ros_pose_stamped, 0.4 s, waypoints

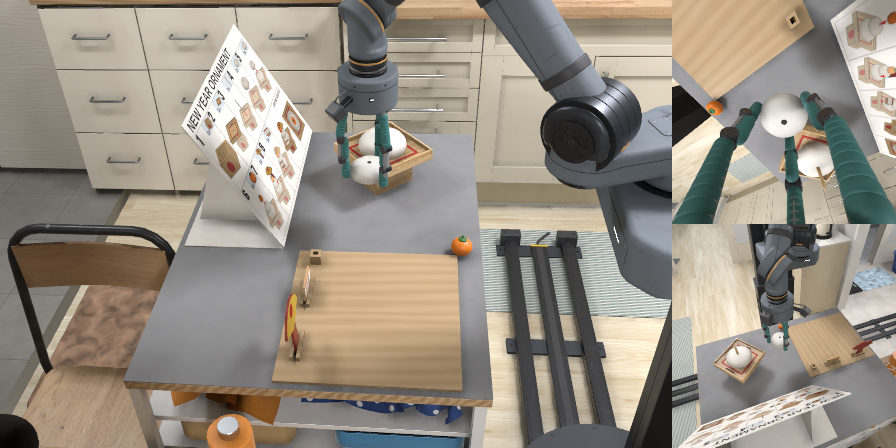R 528 -166 136, 1 0 -100, 99 17 1, 68. Camera 437 951 892, 11 -78 -62, -99 -10 -5
pose: {position: {x: 0.5281, y: -0.1658, z: 0.1363}, orientation: {x: 0.646, y: 0.764, z: 0.004, w: 0.002}}
gripper: {position: 0.0684}

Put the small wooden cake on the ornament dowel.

pose: {position: {x: 0.5143, y: -0.3207, z: 0.1896}, orientation: {x: 0.766, y: 0.643, z: 0.001, w: 0.001}}
gripper: {position: 0.0592}
